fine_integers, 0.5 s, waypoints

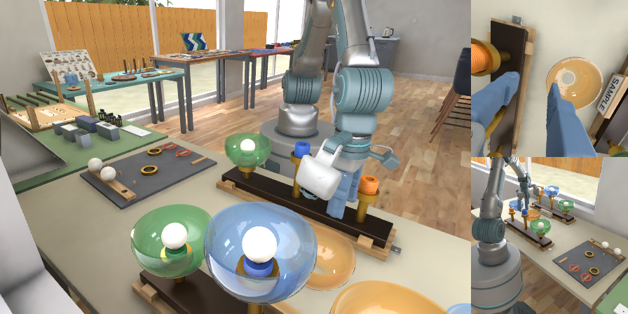R 324 487 130, 1 0 -100, 93 36 0, 53. Base. Camera 737 805 484, -43 -79 -44, -88 47 1
32438,48696,13042,17775,25840,31,5318,0,0,0

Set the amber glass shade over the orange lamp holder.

32383,48982,10204,17764,25825,56,5318,-75,21,-1
